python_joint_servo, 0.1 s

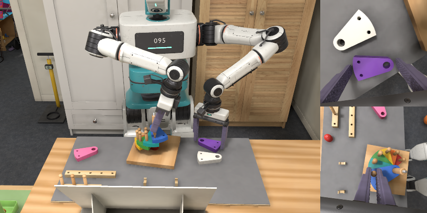R joints 108 1 -109 69 -67 99 -13, 463 -48 985, -14 -30 -94, -96 26 6, 12. L joints 105 40 -127 118 -92 61 40, 379 184 832, -1 0 -100, -56 -83 0, 108. Torso joints 361. Base. Camera 1426 -102 1681, -84 7 -53, 9 100 -1
right.servo_j([1.880, 0.014, -1.900, 1.202, -1.174, 1.734, -0.219])
right.gripper.move(0.012)
left.servo_j([1.833, 0.706, -2.214, 2.059, -1.602, 1.069, 0.706])
left.gripper.move(0.108)
torso.move(0.361)
base.move(0.000, 0.000, 0.000)

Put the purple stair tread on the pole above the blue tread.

right.servo_j([1.873, 0.014, -1.904, 1.208, -1.181, 1.724, -0.215])
right.gripper.move(0.000)
left.servo_j([1.818, 0.703, -2.218, 2.053, -1.617, 1.060, 0.710])
